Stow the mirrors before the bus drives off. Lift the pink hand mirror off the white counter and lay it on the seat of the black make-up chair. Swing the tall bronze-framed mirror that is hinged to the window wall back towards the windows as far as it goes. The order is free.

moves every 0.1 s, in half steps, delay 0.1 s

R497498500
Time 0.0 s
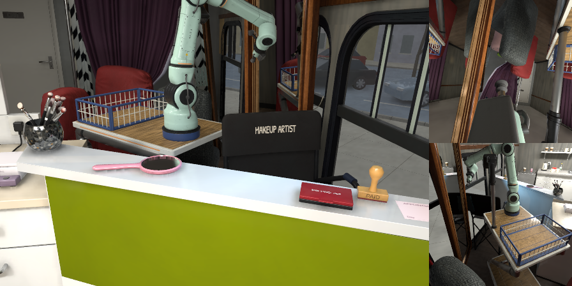C519 R544538674477564573427539443040e475467614

R497496508501500498500
R496492519502502494500
R491484540501506488500
R483476564503508482500
R480470582506510477500
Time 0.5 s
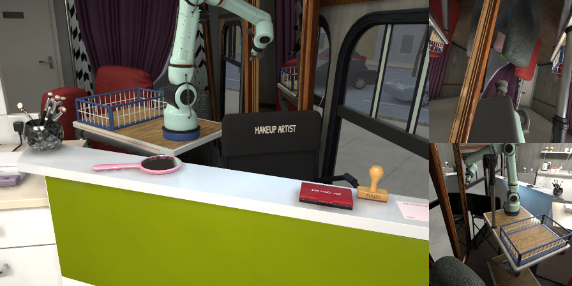C519 R542534685487565575429547447040e471466613

R479466591506512475500
R479464598507514473500
R479464601507514473500
R487464597506512475500
R498468592506512475500
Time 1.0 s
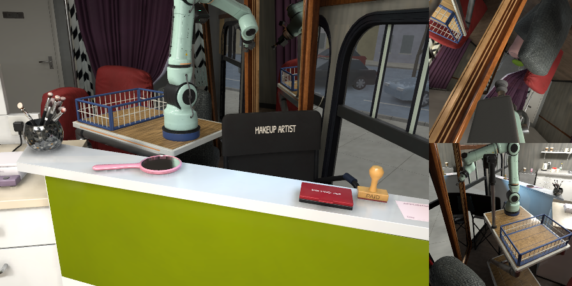C519 R538526709509561579437564457040e466466613

R513474578505510479500
R528482560504506488500
R535492547502506494500
R535498537501508496500
R534496535501508498500
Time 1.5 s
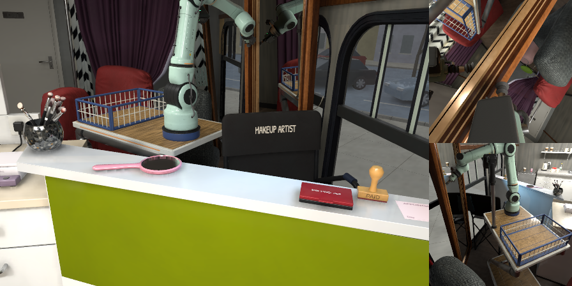C519 R545522725521558579441572463040e472467621

R536498536500508500500
R536500536500508500500
R534500535501508498500
R534500532501508498500
R532500528500506500500
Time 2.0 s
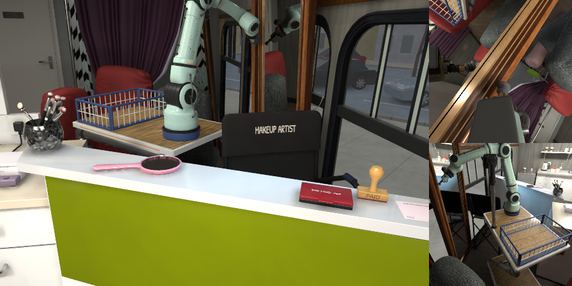C519 R554522734527557577439572468040e479470630

R526500521500506500500
R518500516
R513500512500504500500
R512498511
R510496507
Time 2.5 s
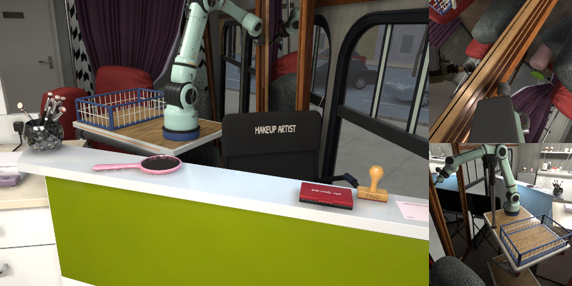C519 R559522738530558576437572470040e482472635

hold
hold
R506496502
R500498493498500499500
R492504477494498498500
R481516447488496496500
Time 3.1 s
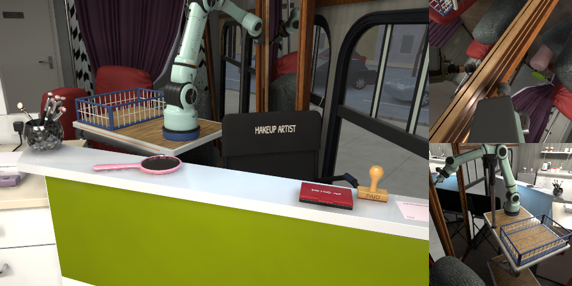C519 R558523734530559575438572468040e480471633

R476522421482496494500
R480528404477496494500
R488530397477496494500
R496530396476494492500
R499532396476494492500
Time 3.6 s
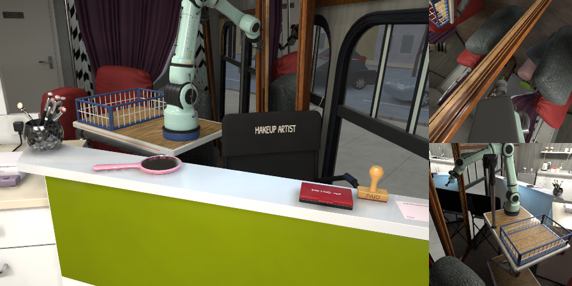C519 R555532707532571563445568451040e472467621

R503532396476494492500
R508530397476494492500
R509530398476496492500
R509528398477496494500
R513528396477494494500
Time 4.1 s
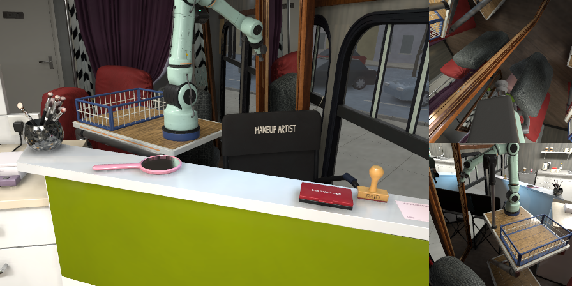C519 R557540681534580549452560436040e466466611

R512528398476494495500
R510526397476496495500
R509526398477496494500
R508526397477494494500
R508524397479494495500
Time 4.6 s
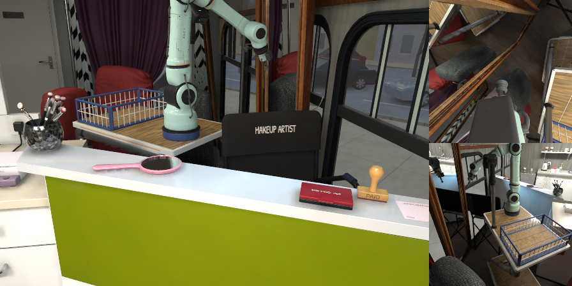C519 R560547652536587533459547422040e462466607

R507524394479496495500e494500481
R504524395478496496500
R503522396480496498500
R503520396480496498500
R499520396480496498500
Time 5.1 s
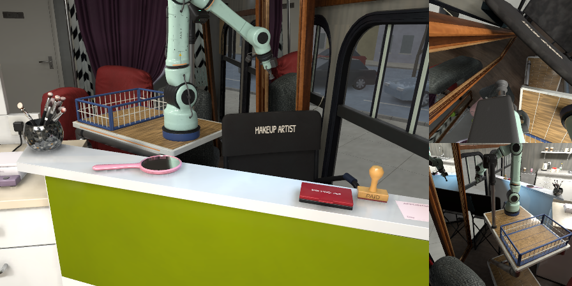C519 R562555619538591516465531412040e461466603

R497518394481496499500
R496516396483496500500
R494516395482496502500
R490516394482496502500
R487514395482498502500
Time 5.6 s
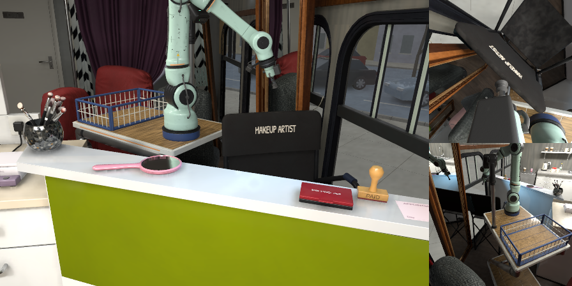C519 R561559592537593504468517407040e462466602

R481512396480498503500
R479512396482496504500
R474510395484496506500
R470510397484498506500
R466508399484498506500
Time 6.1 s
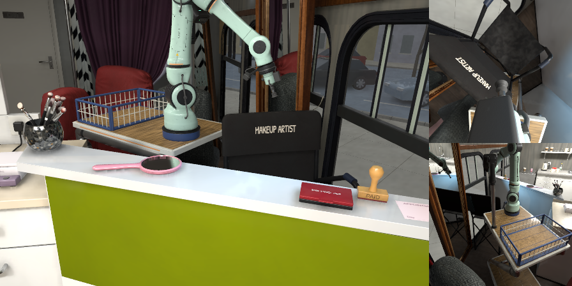C519 R553563560533594489471499404040e467466603

R461506400485498507500
R455504401485498507500
R453502405484498508500
R448502408486500509500
R442502409487500508500e531504498
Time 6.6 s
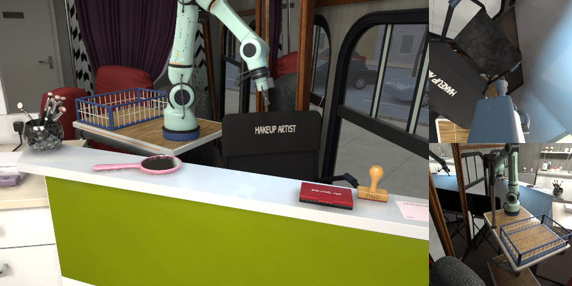C519 R540565532526594477473484405040e473466602

R438500411487498508500
R436500414487498511500
R430500415487498511500
R428498421489498509500
R424498424490498510500
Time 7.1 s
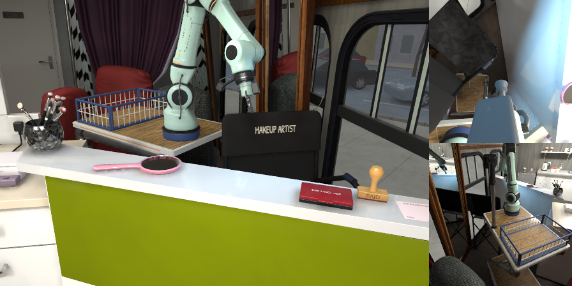C519 R523565511519593468477473406040e480468598

R423498425489498512500
R421498428491498513500
R418498429491498513500
R416498432491498513500
R415498434493498513500
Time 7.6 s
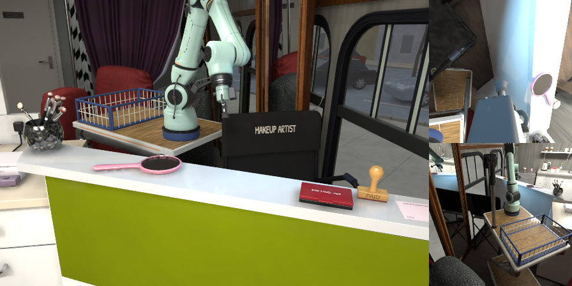C519 R499565489508591460484462409040e485470589

R413500435495498514500
R413502435495498514500
R412502437495498514500e513518448
R413502440495498514500
R418504443495496514500
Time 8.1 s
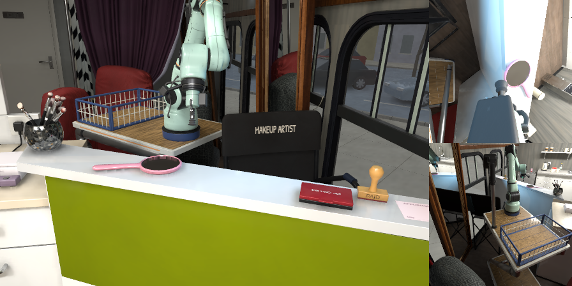C519 R477566472498590457491458410040e488475574

R421504448496496512500
R441502462497498510500
R464500479
R483500493
R494498501499500502500
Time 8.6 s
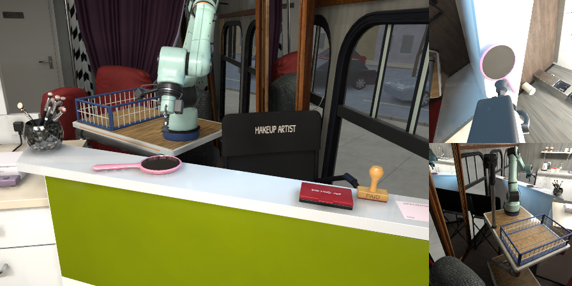C519 R463567463493590456496456410040e486478565

R500496503
hold
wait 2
R499496504
hold
R499496504
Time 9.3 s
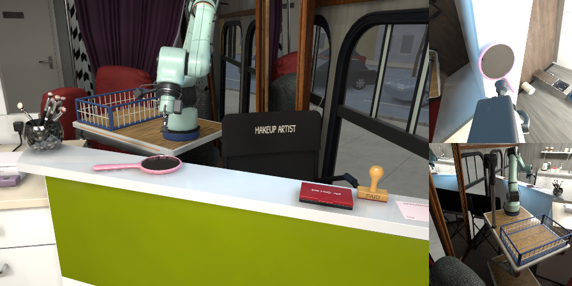C519 R463567463492589456496455411040e486478565

R499496504
hold
hold
R497504498504500498500
R495512494512500497500
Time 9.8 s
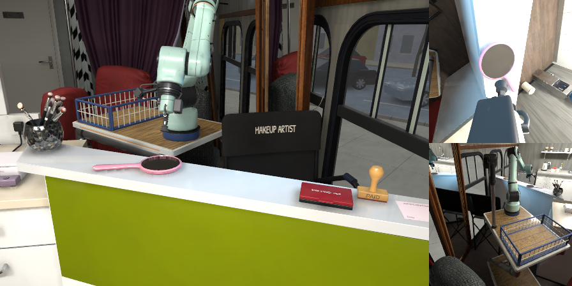C519 R463568463493590457496457410040e486478564

R491522486521500495500
R490534480529500494500
R486538478532500493500
R486536478532500493500
R488534482526500494500
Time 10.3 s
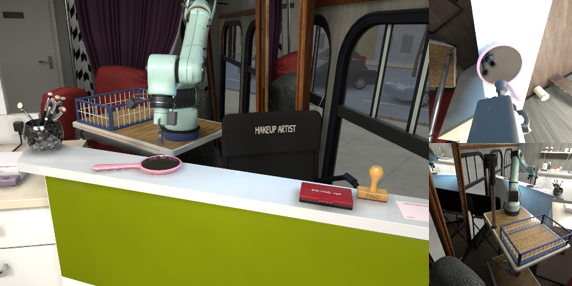C519 R460577457498598482494482402040e483487547

R492534487522500496460
R495530494517498497500
R497526498511498498500
R497520500506500499500
R499514502
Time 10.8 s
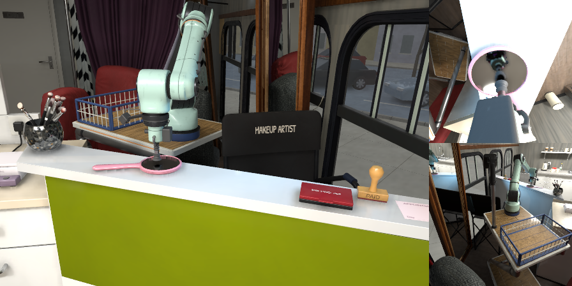C519 R459586454500600496494496400000e481495537

R500506503
hold
R500500503500500500500
hold
R499498502
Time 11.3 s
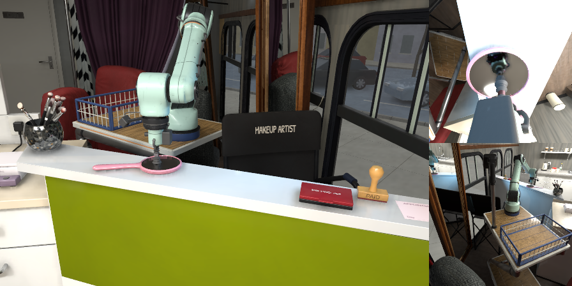C519 R459586454500600497494497400000e481495537

R499490502
R500480503e507494507
R504460505496500499500
R510444510493498500500
R516444516487496501500
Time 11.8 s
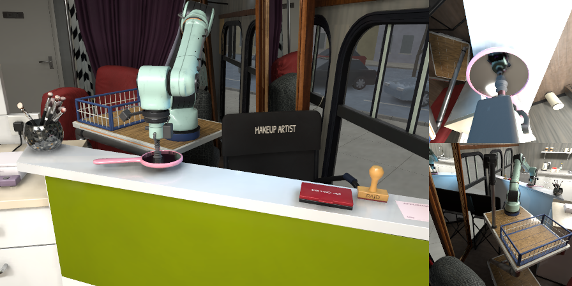C519 R460579455500600494495494400000e482492541

R520454520483496500500
R516468516486498499500
R509480509490498500500
R504490505
hold
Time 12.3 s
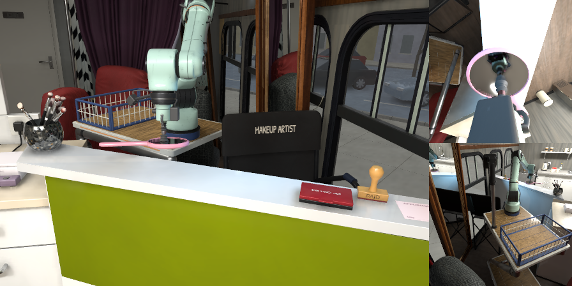C519 R464572458500599483497483402000e482485550

hold
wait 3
R498498499
hold
hold
hold
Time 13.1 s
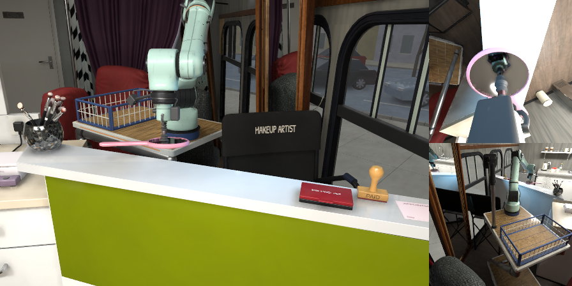C519 R464572458500599483498483401000e482485550

R510496510498498499500
R525496523495498496500
R547494541494496495500
R565494554492494494500
R578492563490494493500
R581492568489492492500
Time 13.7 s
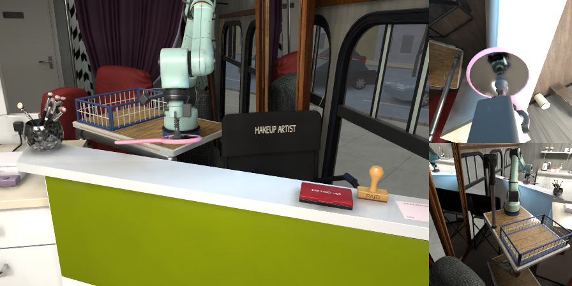C519 R476571467505597477500477403000e484478563

R583494570489492492500
R584496568489492492500
R584500568490492493500
R581504568491492491500
R583510567491490491500e506490546
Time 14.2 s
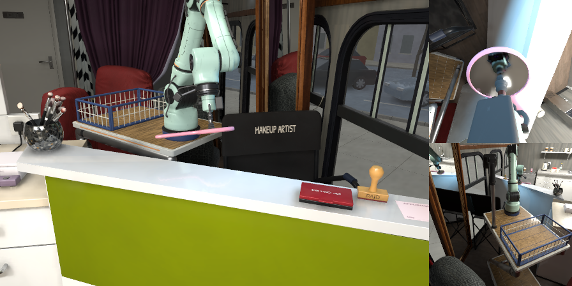C519 R502571488515593467506466406000e483472580

R581516566493490493500
R581522566495490494500
R578526566495490494500
R578532566496488492500
R578538563497488493500
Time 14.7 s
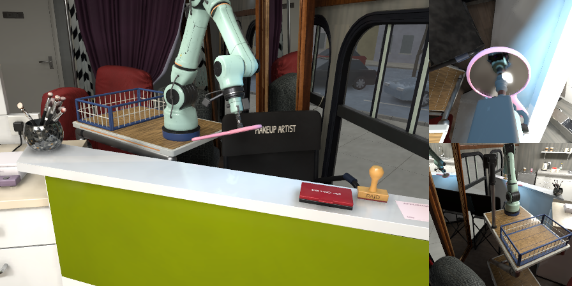C519 R523577504524590464512461409000e488471589

R576544562499488494500
R574548561499488494500
R571552559501488496500
R570554557502488497500
R568558556502486497500
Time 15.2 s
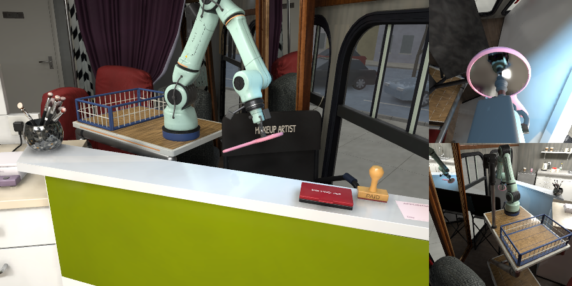C519 R544591521532589467521460411000e501476589

R566560555502486497500
R564564551504488498500
R563570550504488501500
R557574548503488502500
R553576546505490504500
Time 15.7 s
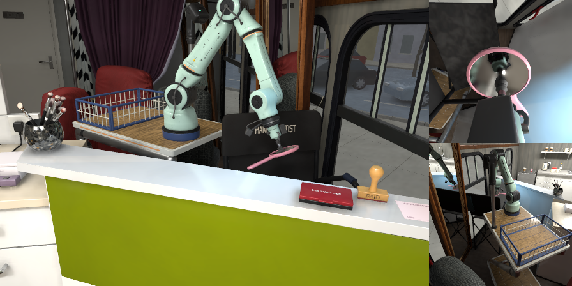C519 R563610535536590474531462413000e519486586

R548582542506490505500
R545586537506490509500
R541590532506492512500
R535592530508492513500
R529596525508492516500
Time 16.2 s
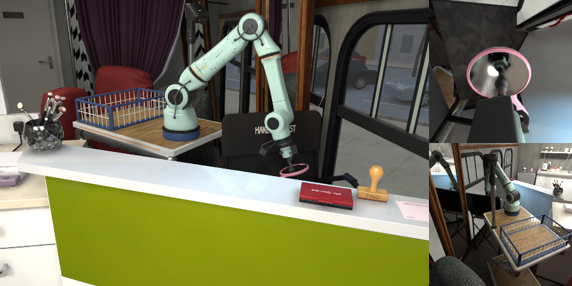C519 R576635546530594483542471414000e538505584

R525600520507494517500
R522600518507494517500
R517600517508494520500
R517600517508494520500
R517598514507494517500e541600508
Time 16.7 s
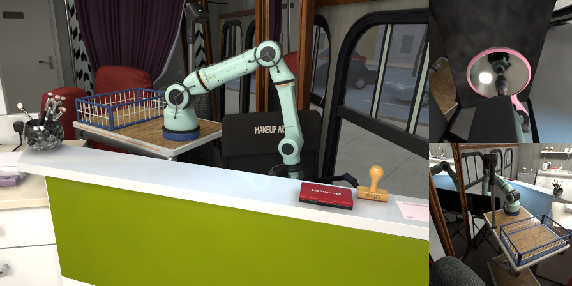C519 R582664551514599492551486415000e554531584

R513588512507496515500e533594506
R510576510505498511500
R505560506503498507500
R502544504502498504500
R500530503
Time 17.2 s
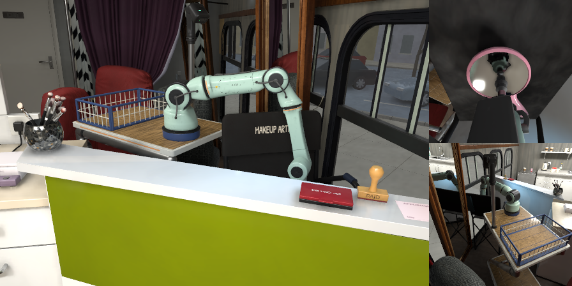C519 R586686554502600497555496416000e560552585

R500520500
R500514500
R499512502
hold
hold
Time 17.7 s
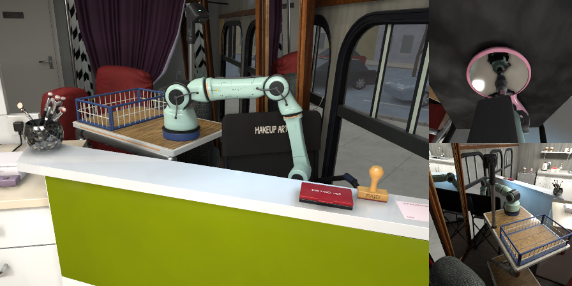C519 R586691554502600498555497417000e560556585

R498500499500500500530
hold
hold
hold
hold
hold
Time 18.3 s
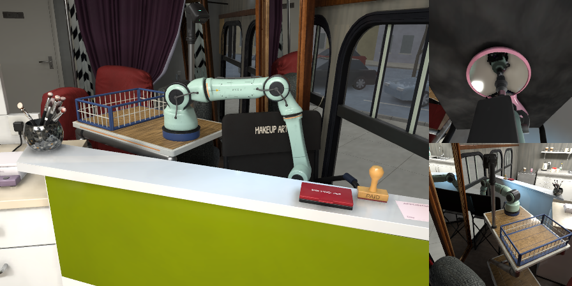C519 R586691554502600498555497417000e560556584

R499498502
hold
R499494502
R497480500
R498462499498500499500
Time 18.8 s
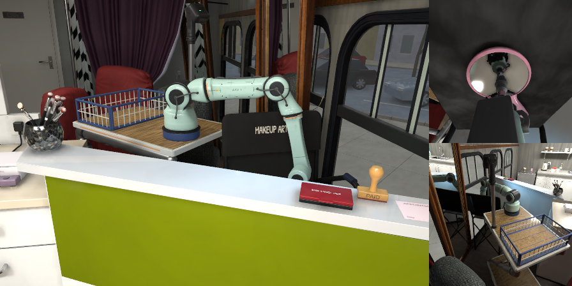C519 R586691554502600498555497417040e560555585

R498434499496500495500
R495410496495500489500
R490398493492500480500
R489392492489500475500
R489390492490500473500
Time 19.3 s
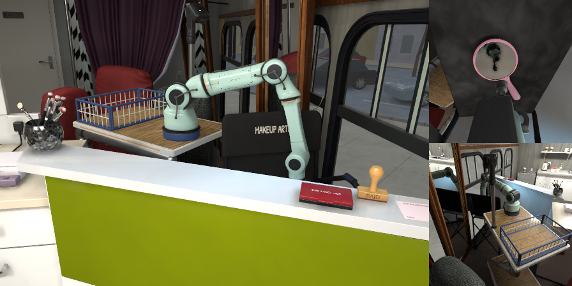C519 R584666552516598491554484417040e554531586

R490390490488500472500
R488394489488500472500
R489404492489500475500
R492430494491500481500
R495456496495500489500
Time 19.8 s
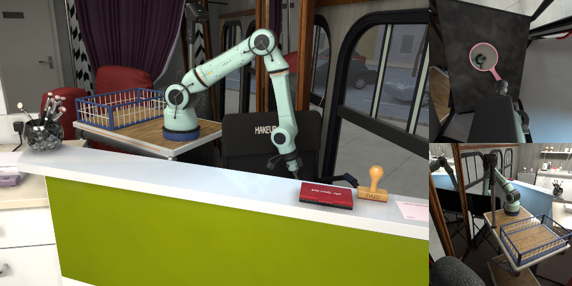C519 R582641550538591482548464420040e540508585

R497478498499500494500
hold
hold
hold
hold
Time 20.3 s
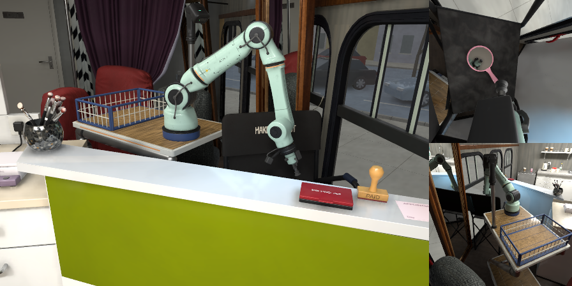C519 R582637549541589481546462420040e539506584

hold
hold
hold
hold
hold
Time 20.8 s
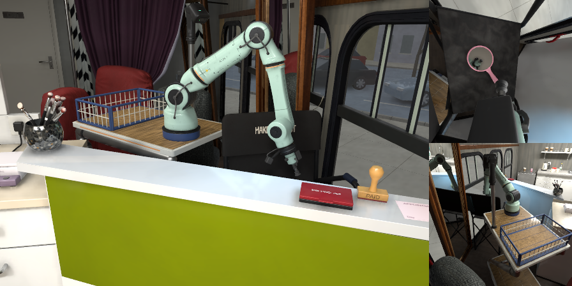C519 R582637549541589481546462420040e539506584

hold
hold
hold
hold
hold
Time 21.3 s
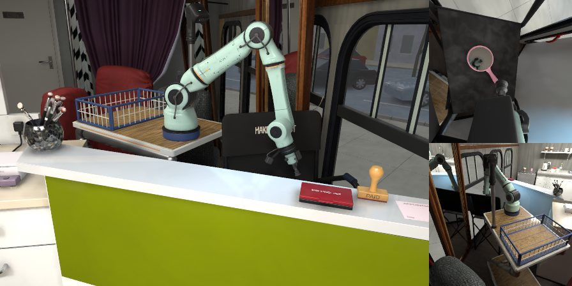C519 R582637549541589481546462420040e539506584

done
